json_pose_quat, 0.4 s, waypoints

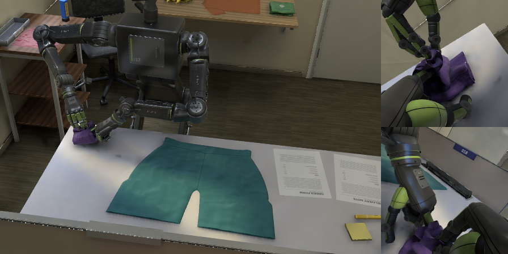R 340 -230 816, 22 33 -92, 82 45 36, 1, tips 18 38 125, 22 54 127, 6 54 127, -13 47 122, -27 49 110. L 352 -132 750, 2 -2 -100, -32 95 -3, 19, tips 59 -51 111, 26 -138 103, 6 -33 82, -8 -30 78, -19 -32 72. Base. Camera 1849 489 2027, -79 -12 -60, -19 98 4
{"right": {"position": [0.340, -0.230, 0.816], "rotation": [0.013, 0.481, 0.853, 0.203], "gripper": 0.001, "thumb": [0.018, 0.038, 0.125], "index": [0.022, 0.054, 0.127], "middle": [0.006, 0.054, 0.127], "ring": [-0.013, 0.047, 0.122], "little": [-0.027, 0.049, 0.110]}, "left": {"position": [0.352, -0.132, 0.750], "rotation": [0.009, -0.163, 0.987, -0.011], "gripper": 0.019, "thumb": [0.059, -0.051, 0.111], "index": [0.026, -0.138, 0.103], "middle": [0.006, -0.033, 0.082], "ring": [-0.008, -0.030, 0.078], "little": [-0.019, -0.032, 0.072]}, "base": [0.000, 0.000, 0.000]}

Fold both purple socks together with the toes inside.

{"right": {"position": [0.333, -0.232, 0.806], "rotation": [0.049, 0.482, 0.852, 0.199], "gripper": 0.000, "thumb": [0.023, 0.089, 0.091], "index": [0.018, 0.022, 0.109], "middle": [0.005, 0.037, 0.117], "ring": [-0.012, 0.047, 0.121]}, "left": {"position": [0.353, -0.132, 0.751], "rotation": [0.009, -0.163, 0.986, -0.012], "gripper": 0.020, "thumb": [0.059, -0.052, 0.111], "middle": [0.006, -0.033, 0.083], "ring": [-0.009, -0.030, 0.078], "little": [-0.017, -0.032, 0.073]}, "base": [0.000, 0.001, 0.000]}
